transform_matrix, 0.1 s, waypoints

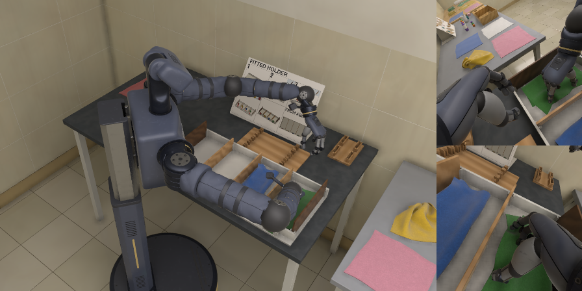R 510 -134 15, -15 23 -96, 79 61 2, 64, tips 16 -8 123, 16 97 126, 6 44 74, -10 40 66, -21 39 60. L 631 -45 184, -24 -13 -96, -46 89 0, 32, tips 15 -23 124, 23 -70 125, 7 -70 125, -10 -40 66, -21 -39 59. Base. Camera -102 -1191 1336, 22 72 -66, 96 -27 2
right matrix: -0.590 0.793 -0.153 0.510 0.758 0.609 0.234 -0.134 0.279 0.022 -0.960 0.015; gripper: 0.064; thumb: 0.016 -0.008 0.123; index: 0.016 0.097 0.126; middle: 0.006 0.044 0.074; ring: -0.010 0.040 0.066; little: -0.021 0.039 0.060
left matrix: -0.851 -0.465 -0.243 0.631 -0.446 0.885 -0.130 -0.045 0.276 -0.002 -0.961 0.184; gripper: 0.032; thumb: 0.015 -0.023 0.124; index: 0.023 -0.070 0.125; middle: 0.007 -0.070 0.125; ring: -0.010 -0.040 0.066; little: -0.021 -0.039 0.059
base: 0.000 0.000 0.000

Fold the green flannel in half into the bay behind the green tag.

right matrix: -0.600 0.786 -0.149 0.509 0.750 0.618 0.235 -0.135 0.277 0.030 -0.961 0.021; gripper: 0.063; index: 0.016 0.098 0.126; little: -0.021 0.039 0.059
left matrix: -0.849 -0.469 -0.242 0.632 -0.451 0.883 -0.132 -0.045 0.276 -0.003 -0.961 0.183; gripper: 0.033; ring: -0.010 -0.040 0.065
base: 0.000 0.000 0.001
